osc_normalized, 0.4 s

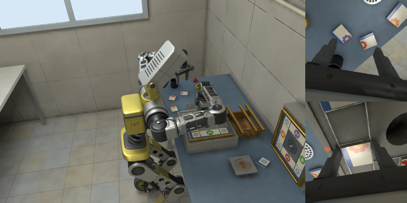R 356 76 92, -11 0 -99, -4 -100 0, 62. L 319 377 162, 0 0 -100, -91 -41 0, 74. Base. Camera -69 -1103 1161, 8 79 -61, 98 -16 -8

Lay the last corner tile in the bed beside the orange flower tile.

[0.078, -0.121, 0.168, 0.000, 0.001, 0.042, -0.13, 0.000, 0.000, 0.000, 0.000, 0.000, 0.000, -0.34, 0.000, 0.000, 0.000]
